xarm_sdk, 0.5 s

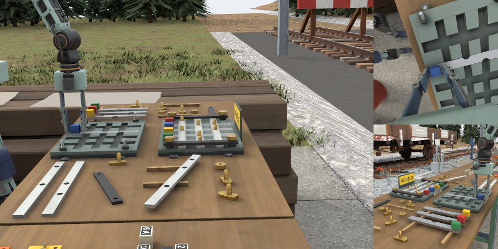R 478 -181 48, 1 1 -100, 99 12 1, 42. Base. Camera 1030 -1770 439, -11 97 -24, 99 10 -2
arm.set_servo_cartesian([478.1, -180.6, 48.3, 179.3, -0.2, 96.7])
arm.set_gripper_position(257)
base.move(0.0, 0.0, 0.0)

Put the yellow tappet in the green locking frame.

arm.set_servo_cartesian([477.4, -177.2, 67.9, 179.1, -0.3, 96.7])
arm.set_gripper_position(293)
